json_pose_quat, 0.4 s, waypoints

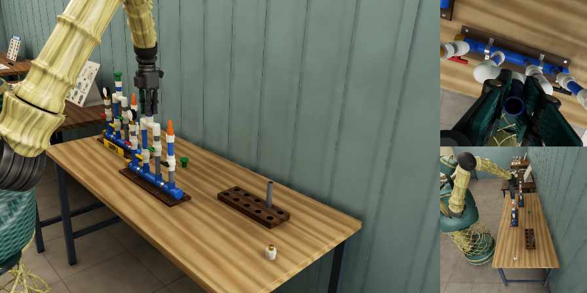R 672 -20 321, 2 1 -100, -16 -99 -1, 16. Base. Camera -258 -1084 720, 74 57 -36, 62 -78 3
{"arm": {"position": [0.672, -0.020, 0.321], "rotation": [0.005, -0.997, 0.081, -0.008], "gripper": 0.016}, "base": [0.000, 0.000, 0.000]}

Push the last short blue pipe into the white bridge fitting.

{"arm": {"rotation": [0.006, -0.997, 0.082, -0.007], "gripper": 0.054}}
